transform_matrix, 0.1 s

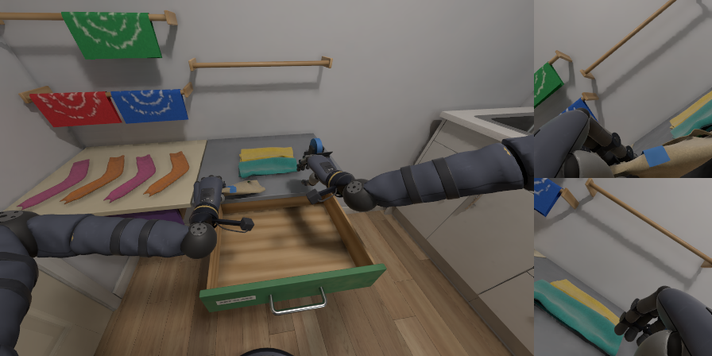R 603 -119 892, 56 27 -78, 75 22 62, 29, tips 15 25 125, 21 69 125, 4 69 125, -13 70 122, -27 72 110. L 560 149 868, 74 8 -67, -66 -7 -74, 5, tips 17 -33 125, 25 -55 127, 4 -50 126, -12 -48 120, -27 -49 109. Base. Head 0 39. Camera 136 0 1257, 78 0 -63, 0 -100 0
right matrix: -0.335 0.755 0.564 0.603 0.938 0.215 0.270 -0.119 0.082 0.620 -0.781 0.892; gripper: 0.029; thumb: 0.015 0.025 0.125; index: 0.021 0.069 0.125; middle: 0.004 0.069 0.125; ring: -0.013 0.070 0.122; little: -0.027 0.072 0.110
left matrix: 0.101 -0.664 0.741 0.560 -0.995 -0.068 0.075 0.149 0.000 -0.744 -0.668 0.868; gripper: 0.005; thumb: 0.017 -0.033 0.125; index: 0.025 -0.055 0.127; middle: 0.004 -0.050 0.126; ring: -0.012 -0.048 0.120; little: -0.027 -0.049 0.109
base: 0.000 0.000 0.000
head: -0.001 0.681

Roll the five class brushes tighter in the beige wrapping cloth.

right matrix: -0.336 0.755 0.564 0.603 0.938 0.216 0.270 -0.119 0.082 0.620 -0.781 0.892; thumb: 0.015 0.024 0.125; ring: -0.013 0.069 0.121; little: -0.028 0.073 0.110
left matrix: 0.101 -0.666 0.739 0.560 -0.995 -0.067 0.076 0.149 -0.001 -0.743 -0.669 0.867; gripper: 0.000; thumb: 0.017 -0.058 0.116; index: 0.020 -0.037 0.120; middle: 0.005 -0.043 0.122; ring: -0.012 -0.048 0.121
